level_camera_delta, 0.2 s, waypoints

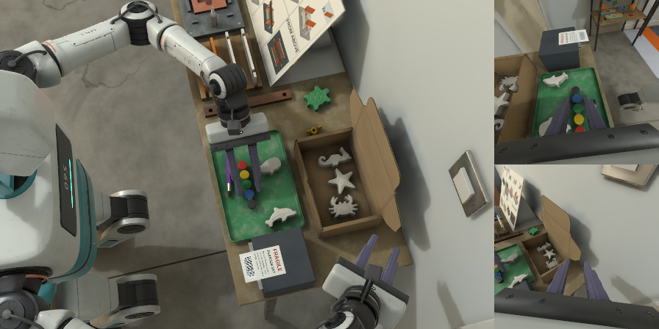R 237 1032 225, 40 64 66, 85 1 -52, 34. L -14 1203 405, 15 77 -62, -97 0 -24, 33. Base. Camera 2033, -1 93 36, 100 1 0

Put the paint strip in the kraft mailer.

R500500500 L500508500500500500496 B500500500
